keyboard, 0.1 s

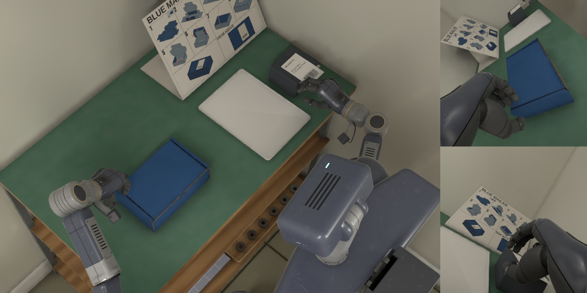R 283 1511 1109, -64 60 47, -44 -79 42, 24, tips 15 27 124, 24 66 125, 6 66 125, -10 40 66, -22 39 59. L -243 1474 738, 5 100 7, -51 9 -85, 29, tips 15 -25 124, 21 -69 126, 4 -70 125, -12 -70 122, -27 -72 109. Base. Camera 1604, 2 85 52, 100 -2 0

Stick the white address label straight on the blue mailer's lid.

R> d18 f4 w14 i2 e1 j1
